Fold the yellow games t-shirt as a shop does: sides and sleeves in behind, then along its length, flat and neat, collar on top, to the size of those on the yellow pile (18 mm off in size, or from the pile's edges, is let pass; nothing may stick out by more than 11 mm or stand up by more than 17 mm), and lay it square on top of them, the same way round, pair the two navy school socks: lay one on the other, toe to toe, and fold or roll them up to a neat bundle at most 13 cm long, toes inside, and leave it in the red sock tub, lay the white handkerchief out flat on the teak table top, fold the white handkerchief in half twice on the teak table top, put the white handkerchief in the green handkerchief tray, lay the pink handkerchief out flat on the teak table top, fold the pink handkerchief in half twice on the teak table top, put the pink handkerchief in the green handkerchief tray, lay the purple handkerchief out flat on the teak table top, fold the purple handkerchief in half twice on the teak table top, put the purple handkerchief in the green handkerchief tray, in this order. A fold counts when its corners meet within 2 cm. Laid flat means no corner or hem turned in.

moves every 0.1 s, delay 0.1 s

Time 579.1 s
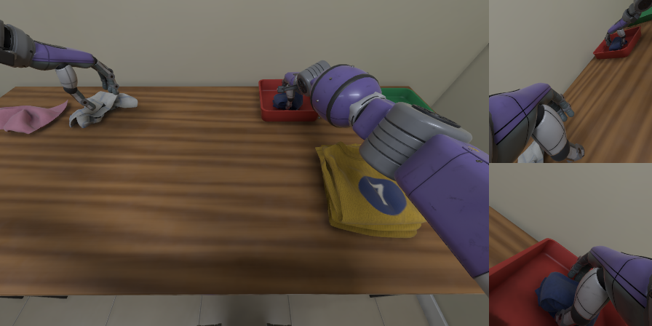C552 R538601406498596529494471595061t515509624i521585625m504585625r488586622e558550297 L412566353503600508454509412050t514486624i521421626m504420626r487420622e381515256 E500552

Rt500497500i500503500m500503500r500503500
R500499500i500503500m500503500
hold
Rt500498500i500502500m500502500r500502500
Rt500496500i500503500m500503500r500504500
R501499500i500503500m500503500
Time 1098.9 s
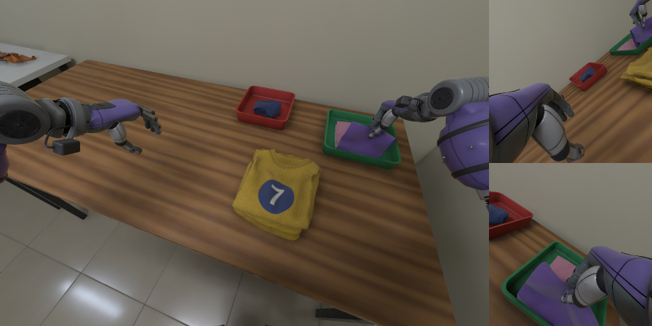C552 R597600358486599503520500598000t517538625i521553626m504552627r487545621e603570260 L439582333511597519451522416049t515485624i521421625m503420626r487420622e380556243 E500552

R502506508
R503505508
R502504508
R502503508
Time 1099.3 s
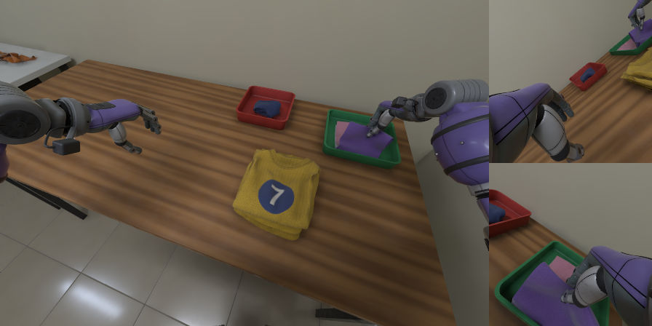C552 R598602362486599503520500598000t517538625i521553626m504552627r487545621e601570263 L439582333511597519451522416049t515485624i521421625m503420626r487420622e380556243 E500552

R502503508
hold
hold
hold
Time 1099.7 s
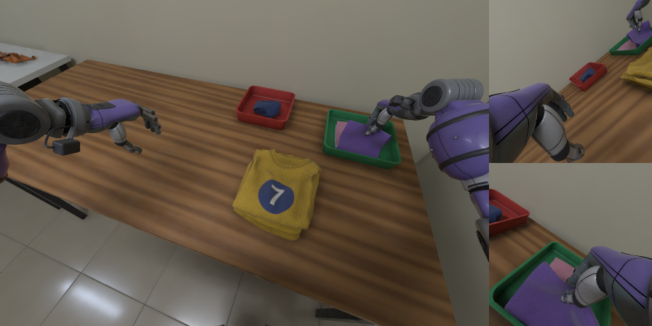C552 R599603364486599503520500598000t517538625i521553626m504552627r488545621e599570266 L439582333511597519451522416049t515485624i521421625m503420626r487420622e380556243 E500552

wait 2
R501502502
R502504504
R502505506499501499500
R502506507
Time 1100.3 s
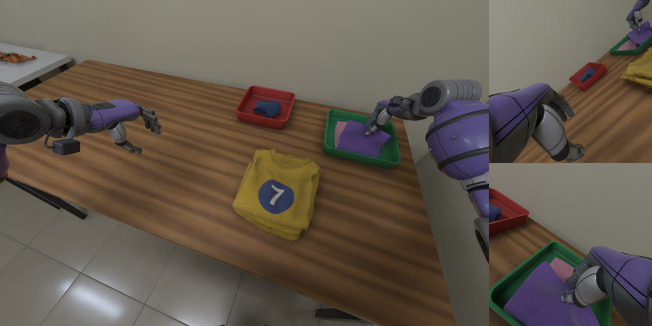C552 R599604365486599503520500598000t517538625i521553626m504552627r488545621e599570266 L439582333511597519451522416049t515485624i521421625m503420626r487420622e380556243 E500552

R502507508
R502508508501500499500
R502509507501500498500
R503511507502499498500
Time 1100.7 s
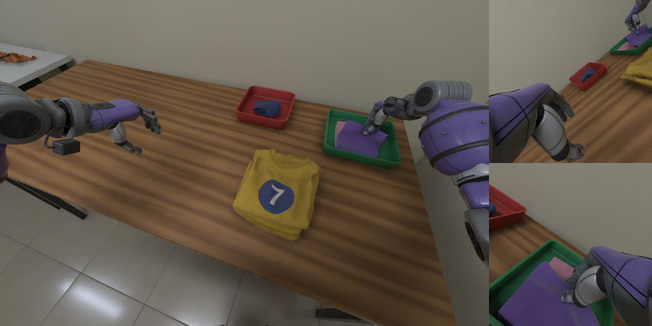C552 R600607368488599503521500598000t517538625i521553626m504552627r488545621e596569270 L439582333511597519451522416049t515485624i521421625m503420626r487420622e380556243 E500552

R502512507502499498500
R501511506502499498500
R501510505502499498500
R501509504503500498500
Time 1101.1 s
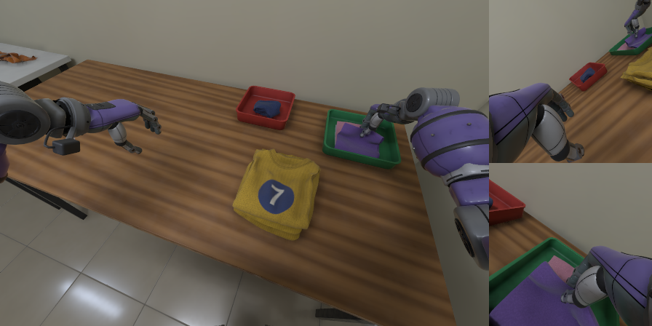C552 R601612371490599505520497598000t517538625i521553626m504552627r488545621e594570271 L439582333511597519451522416049t515485624i521421625m503420626r487420622e380556243 E500552

R501508503
R501507502502500499500
hold
hold
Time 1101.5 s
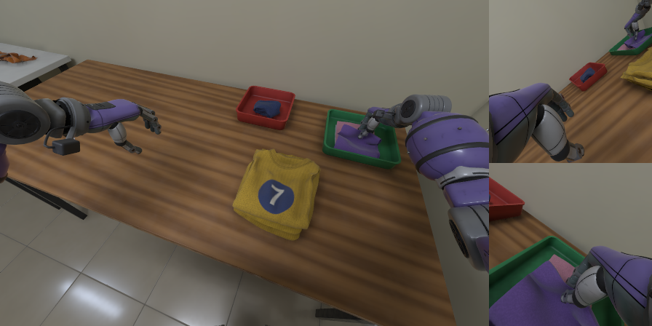C552 R602615373492599508519494598000t517538625i521553626m504552627r488545621e593571271 L439582333512597519451522416049t515485624i521421625m503420626r487420622e380556243 E500552

hold
R500500501500502500500
R501501503499503499500
R500501504499504499500
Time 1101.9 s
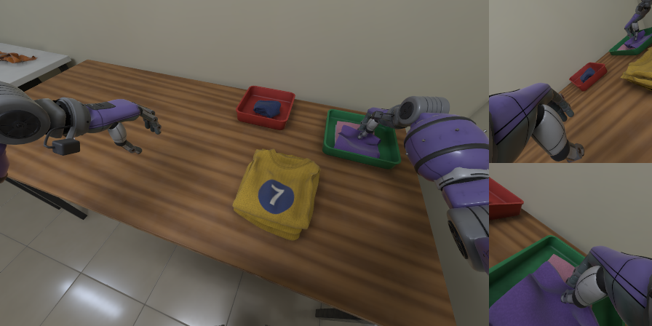C552 R602615373493599508521493598000t517538625i521553626m504552627r488545621e593572271 L439582333511597519451522416049t515485624i521421625m503420626r487420622e380556243 E500552

R501500504499505499500
R501500504499505499500
R501500504499505498500
R501501504500504498500
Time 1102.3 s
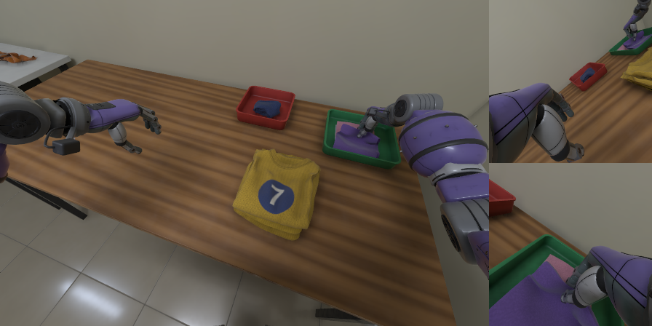C552 R602616375495600507527495596000t517538625i521553626m504552627r488545621e591571273 L439582333511597519451522416049t515485624i521421625m503420626r487420622e380556243 E500552

R500500503500503499500
R500500502
hold
hold
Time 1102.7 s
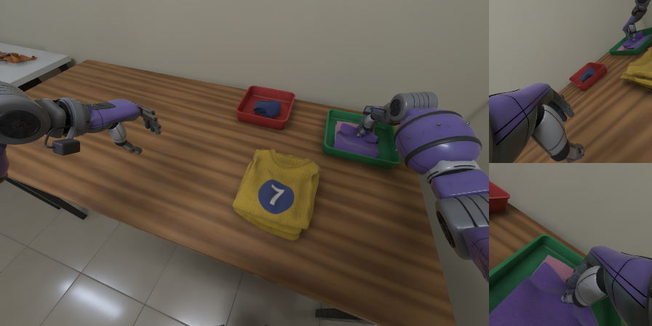C552 R602616376497600507531495595000t517538625i521553626m504552627r488545621e590571275 L439582333511597519451522416049t515485624i521421625m503420626r487420622e380556243 E500552

hold
hold
R500500501502498498500t500516494i499488496m500495497r500502500
R500500501504495497500t499507497i500496498m500501498r500508501
R500499502504494497500t498498499i500505499m500507499r500511501
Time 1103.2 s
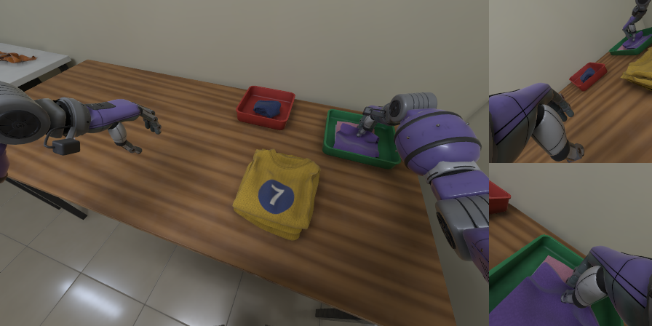C552 R602616376498600509529492595000t517538625i521553626m504552627r488546621e590571274 L439582333512597519451522416049t515485624i521421625m503420626r487420622e380556243 E500552

R501499503504494498500t498503499i500502500m500501499r500506501
R500500503504495498500t498497499i500507498m500505499r500508500
R500500502504496498500t499498500i500503499m500501500r500503500
R499499502504495498500t500492500i500507499m500507500r500508500
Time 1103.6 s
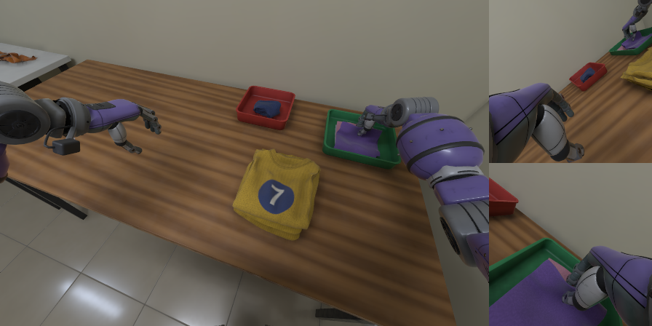C552 R603615377501599515521486597005t515537624i521557625m504557625r487557622e591572273 L439582333512597519451522416049t515485624i521421625m503420626r487420622e380556243 E500552

R500499502503496498500t500497500i500502500m500503500r500503500
R500499503503496498500t500493500i500507500m500507500r500507500
R500499503503496498500t500498500i500502500m500502500r500503500
R500499503t500493500i500507500m500507500r500507500
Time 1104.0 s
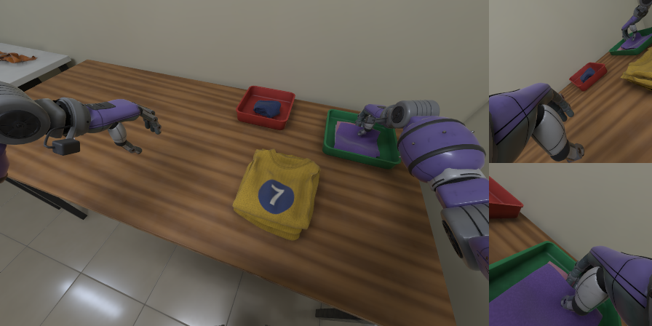C552 R602615379503598519514480597017t515531624i521563625m504563625r487563622e592572272 L439582333512597519451522416049t515485624i521421625m503420626r487420622e380556243 E500552

R500500503t500492500i500507500m500508500r500508500
R501499505
R502499507
R503499508
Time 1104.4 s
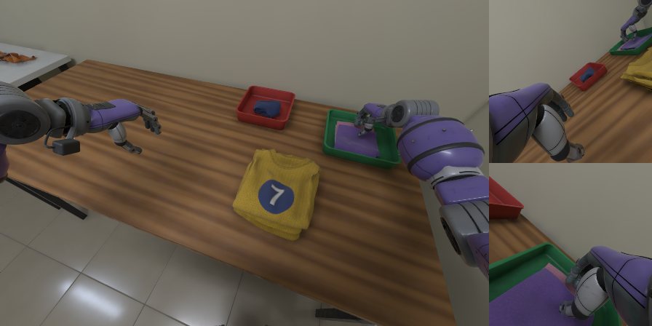C552 R603615380503598520513479597033t514523624i521570625m504571625r487572622e591572273 L439582333511597519451522416049t515485624i521421625m503420626r487420622e380556243 E500552

R502500509
R503499509
R503499507
hold
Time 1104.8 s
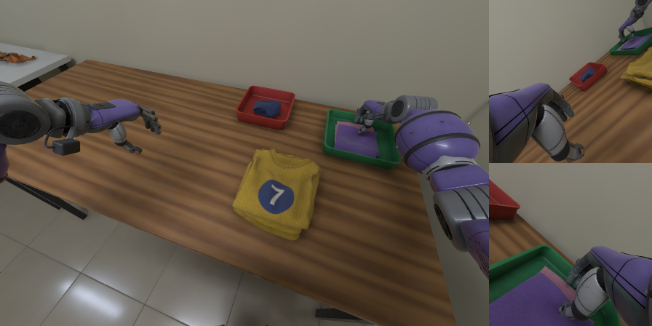C552 R604614384503598520513479597034t514522624i521571625m504572625r487572622e589569277 L439582333511597519451522416049t515485624i521421625m503420626r487420622e380556243 E500552

R500500501
hold
hold
R500495500i500501500
R500490499t501499500m500501500
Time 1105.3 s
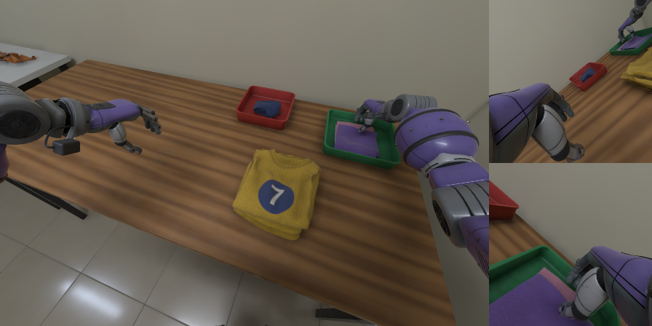C552 R604614385503598520513479597034t514522624i521571625m504572625r487572622e588568278 L439582333512597519451522416049t515485624i521421625m503420626r487420622e380556243 E500552

R500485498
R499484497t500499500i500501500r500501500
R500483494497502500500t500499500
R502484491493505499500t500498500i500502500m500501500r500502500
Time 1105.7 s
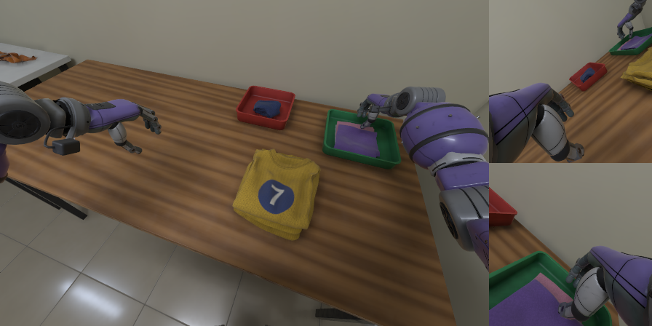C552 R604608384503598520513480597036t515522624i521572625m504572625r487573622e590568277 L439582333512597519451522416049t515485624i521421625m503420626r487420622e380556243 E500552

R505485486490508499500t500499500
R508487481489509499500t500499500m500501500
R510490476489509498500t500499500
R511492475490508498500m500501500r500501500
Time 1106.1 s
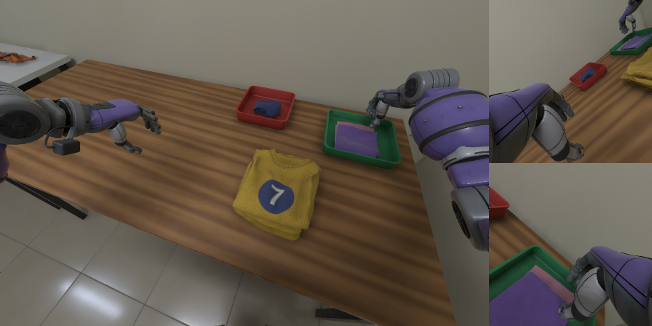C552 R607602376507600506524493597038t515520624i521574625m504573625r487574622e593565276 L439582333512597519451522416049t515485624i521421625m503420626r487420622e380556243 E500552

R510495477492506499500
R508497482493504499500
R505499489
R502500496498501500500
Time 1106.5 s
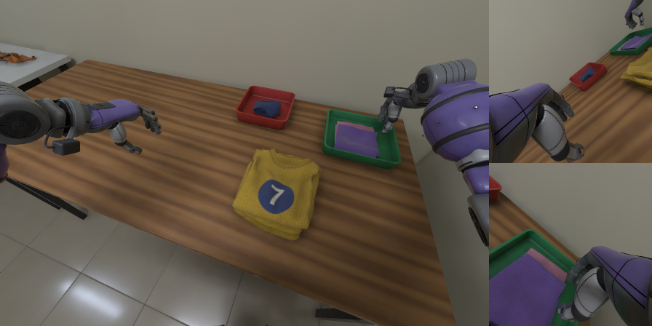C552 R611600367509599494532503595039t515520624i521574625m504574625r487575622e597565273 L439582333512597519451522416049t515485624i521421625m503420626r487420622e380556243 E500552

hold
R500500501
hold
R499500500501499500500t500499500i500501500m500501500r500501500
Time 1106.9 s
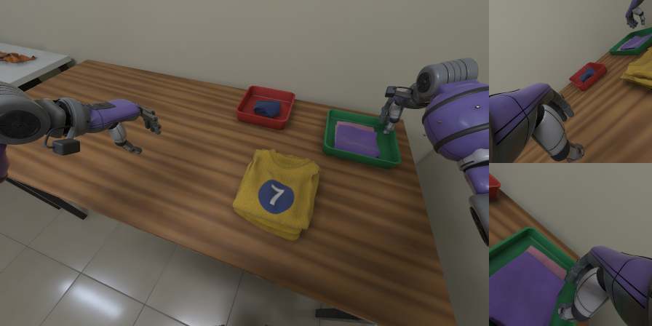C552 R611600366508599493533504594039t515520624i521574625m504574625r487575622e597564273 L439582333512597519451522416049t515485624i521421625m503420626r487420622e380556243 E500552

R499502499502497499500
R499505498503495498500t500498500i500502500m500502500r500502500
R499507497503493497500
R499507497504491497500t500497500i500503500m500502500r500502500
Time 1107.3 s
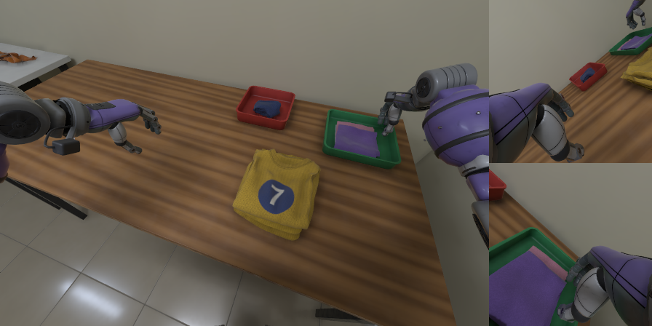C552 R611601366511599497527500596042t515518624i521575625m504576625r487576622e598566271 L439582333512597519451522416049t515485624i521421625m503420626r487420622e380556243 E500552

R499509496505490496500m500502500r500502500
R499510496506489495500t500497500i500502500m500502500r500502500e511505481
R499510496507487495500t500497500i500502500m500503500r500502500
R499510496507486495500i500502500r500502500
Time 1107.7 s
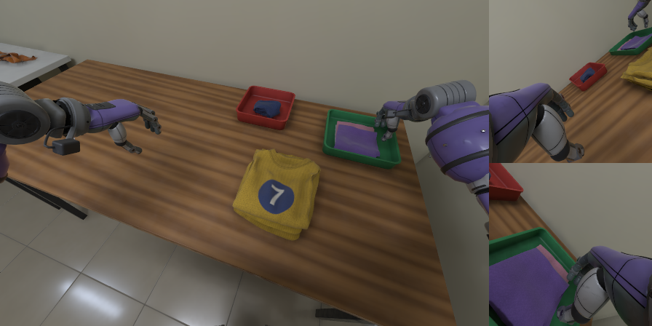C552 R610605365517598507512491599047t515516624i521578625m504578625r487579622e601568265 L439582333512597519451522416049t515485624i521421625m503420626r487420622e380556243 E500552

R499509496507486495500t500497500i500503500m500503500r500503500
R499509497506487495500
R499508498504491497500i500502500r500502500
R500507499502495499500
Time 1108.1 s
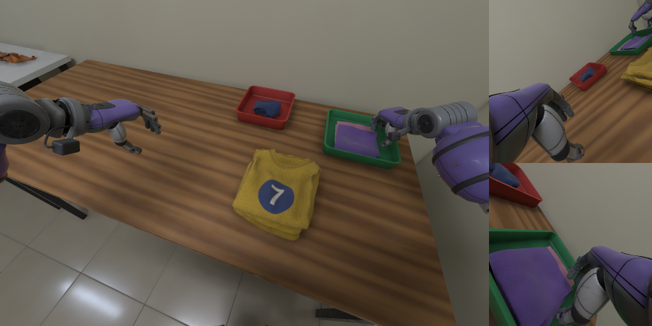C552 R610609364522596519491482598053t514513624i521581625m504581625r487582622e605570257 L439582333512597519451523416049t515485624i521421625m503420626r487420622e380556243 E500552

R500506500
R500506500
R500504500
R500503500
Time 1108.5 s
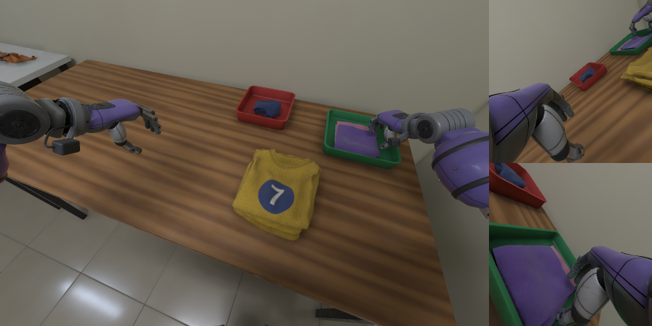C552 R610611364522595521489481598054t514512624i521581625m504581625r487582622e605570256 L439582333512597519451522416049t515485624i521421625m503420626r487420622e380556243 E500552

R500502500
R500502500
hold
hold
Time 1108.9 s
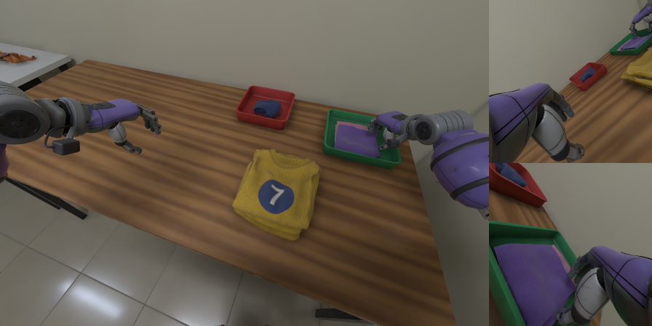C552 R610612364522595521489481598054t514512624i521581625m504581625r487582622e605571256 L439582333511597519451522416049t515485624i521421625m503420626r487420622e380556243 E500552

hold
R500501500
R500503500
R500505499
R500506499
R500506499
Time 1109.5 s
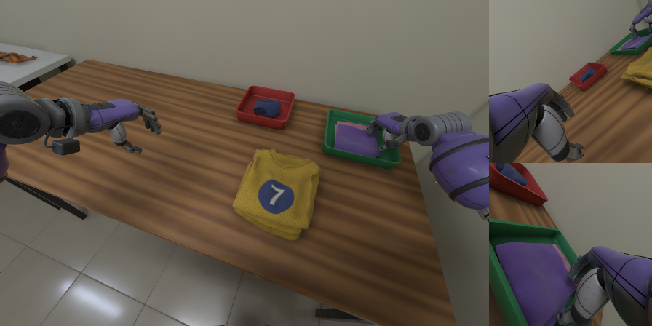C552 R610613364522595521489481598054t514512624i521581625m504581625r487582622e605571256 L439582333512597519451522416049t515485624i521421625m503420626r487420622e380556243 E500552

R500506500
R500506500
R500506500
R500506500
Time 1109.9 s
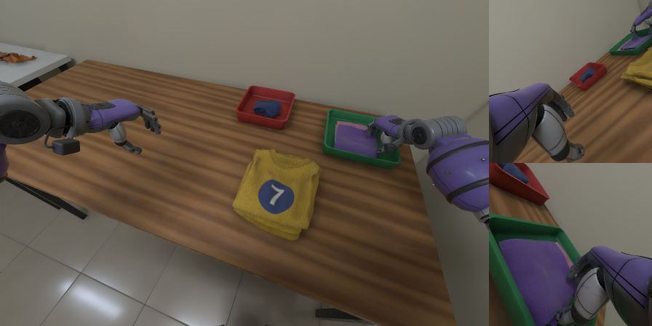C552 R610616364522595521489481598054t514512624i521581625m504581625r487582622e604572256 L439582333512597519451522416049t515485624i521421625m503420626r487420622e380556243 E500552

R500506500
R500506500
R500505500
R500504500
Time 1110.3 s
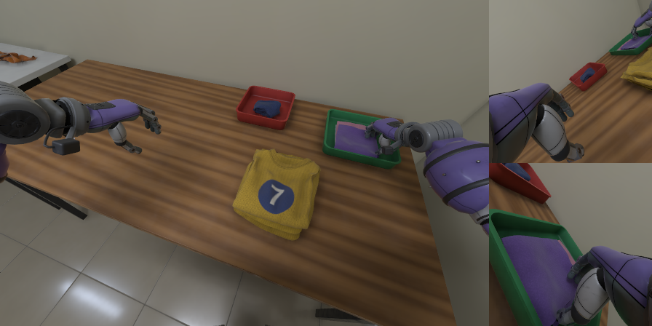C552 R610618364522595521489481598054t514512624i521581625m504581625r487582622e604573256 L439582333512597519451522416049t515485624i521421625m503420626r487420622e380556243 E500552

R500504500
R500503500t501499500
R500502500
hold
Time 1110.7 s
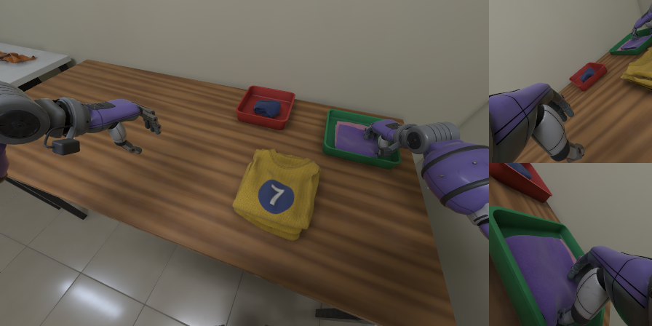C552 R610620364522595521489481598054t514512624i521581625m504581625r487582622e603573256 L439582333512597519451522416049t515485624i521421625m503420626r487420622e380556243 E500552

hold
R500500500
hold
Rt502498501
hold
hold
Rt502499500
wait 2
R501502500498500499500
R501503500495500499500
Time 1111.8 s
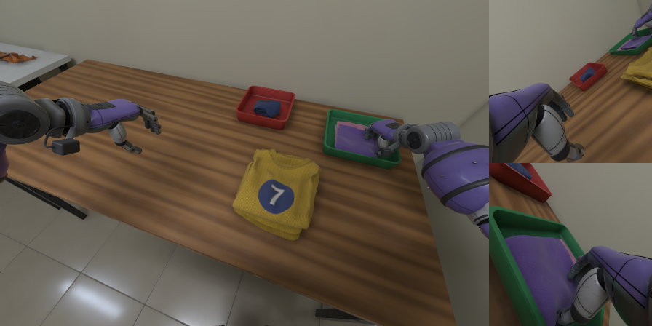C552 R610619364522595521489482598055t515512625i521581625m504581625r487582622e603573256 L439582333512597519451522416049t515485624i521421625m503420626r487420622e380556243 E500552

R500503501493500499500
R500502502494501499500t501497500i500502501m500502500r500502500
R501502503497503500500t501496500
R501501503499504500500t501494500i500503500m500504500r500504500
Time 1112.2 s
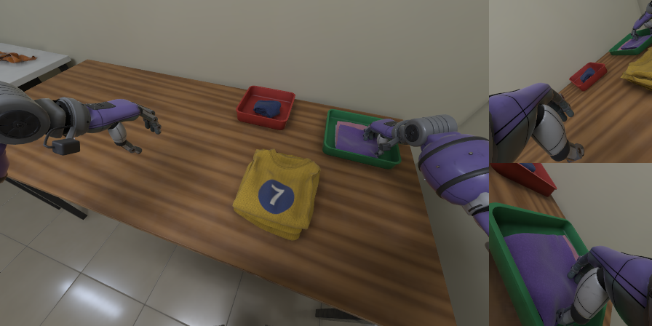C552 R611620364524596512489490599057t516511625i521583626m503582625r487583622e602572260 L439582333511597519451522416049t515485624i521421625m503420626r487420622e380556243 E500552

R501500503500505500500
R501500502500504500500
Rt501497499
Rt500498499
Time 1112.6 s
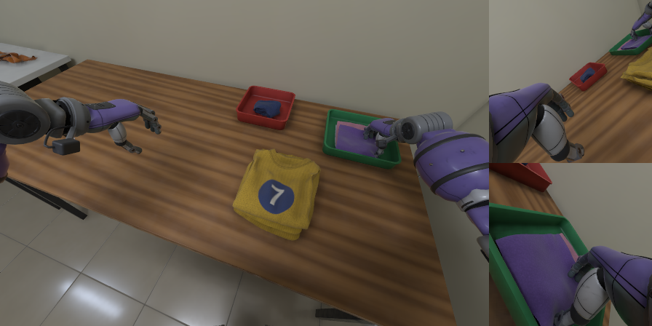C552 R611620365524597510495491599064t516507625i521585625m503586625r487586622e600572262 L439582333511597519451522416049t515485624i521421625m503420626r487420622e380556243 E500552

hold
Rt500501500
hold
Rt500502501
R500501500t499502501
R500501501499500500500
R500502501497500500500
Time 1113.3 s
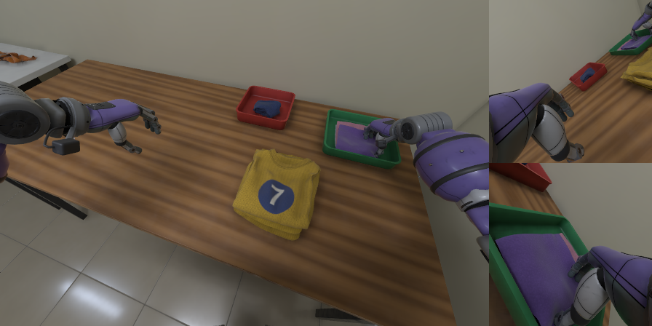C552 R611620365524597510495491599063t515507625i521585625m503586625r487586622e600572262 L439582333512597519451522416049t515485624i521421625m503420626r487420622e380556243 E500552

R500502501497500500500t500501500
R501501501498501500500t500498500i500503500m501502500r500502500
R501501502499503500500
R501501503499504500500t500495500i499506500m500504500r500504500
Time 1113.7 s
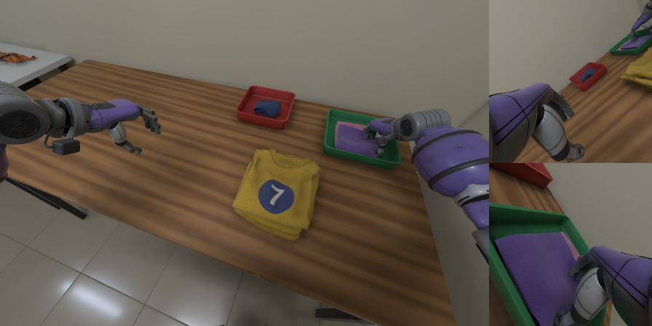C552 R611621365524597506497495600065t515507625i521586625m504587625r487587622e599572264 L439582333511597519451522416049t515485624i521421625m503420626r487420622e380556243 E500552

R502501503500504500500i499505500
R502501502500503500500t501496500i499505500
Ri500503500m500501500
Rt501498499
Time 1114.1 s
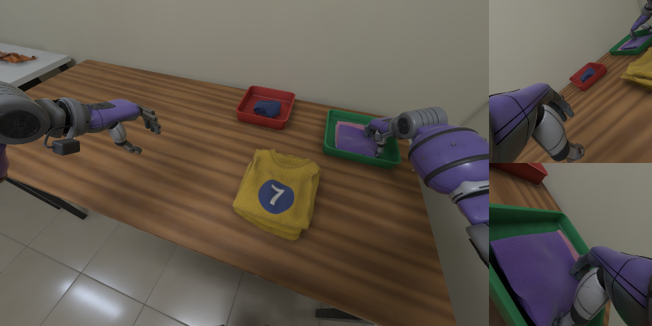C552 R612621366524597504501495600073t515503625i520592625m504590625r487591622e598572265 L439582333512597519451522416049t515485624i521421625m503420626r487420622e380556243 E500552

Rt500503500i500498500m500499500r500496500
Rt500509501i500494501m500497500r500495500
Rt501515500i500491500m500495499r500495500
Rt501510500i500494500m500496500r500497500
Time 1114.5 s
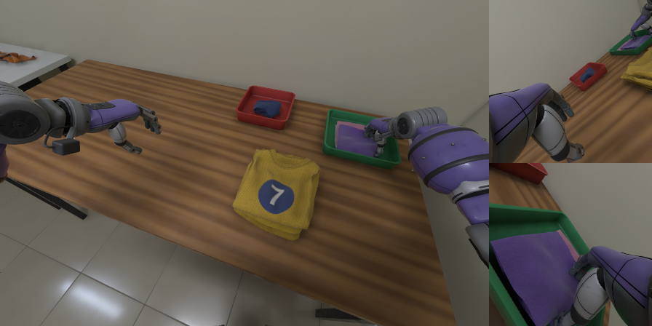C552 R612621366524597504501495600067t515507625i521589626m504588625r487587622e598572266 L439582333512597519451522416049t515485624i521421625m503420626r487420622e380556243 E500552

Rt501504500m500497500r500496500
Rt500502500i500496500m500496500r500493500
Rt500501500
R500500500501500499500t500500499
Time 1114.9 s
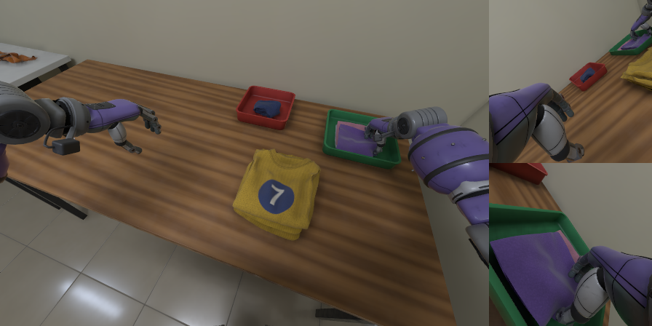C552 R612621366524597504501495600056t515513625i520585626m504583625r487580622e598572265 L439582333512597519451522416049t515485624i521421625m503420626r487420622e380556243 E500552

R500499500504500499500m500498500r500497500
R501499499506500500500
R500498497506500500500m500498500r500498500
R499498496505501500500i501498500r500498500
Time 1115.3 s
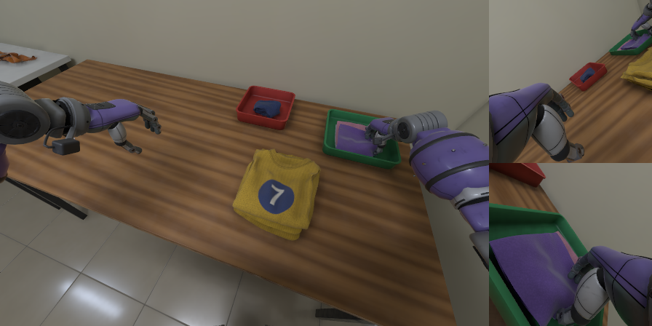C552 R612620366525596510501489599054t515513624i520582626m504581625r487577622e599573263 L439582333512597519451522416049t515485624i521421625m503420626r487420622e380556243 E500552

R498499496503501500500
R498499496502501500500t500494501i500505500m500507501r500511500
R499499496t500490501i500510500m500511501r500515500
Rm500509500r500512500
